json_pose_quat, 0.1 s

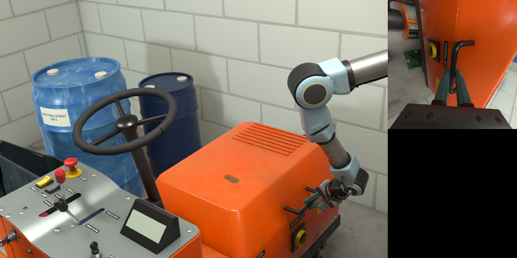R 504 -305 77, 37 -59 -71, 52 -51 69, 14. Camera 879 999 1060, -1 -89 -45, -99 5 -9
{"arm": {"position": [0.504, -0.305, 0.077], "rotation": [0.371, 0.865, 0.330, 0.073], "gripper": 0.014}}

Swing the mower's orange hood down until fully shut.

{"arm": {"position": [0.506, -0.303, 0.078], "rotation": [0.369, 0.865, 0.332, 0.074], "gripper": 0.000}}
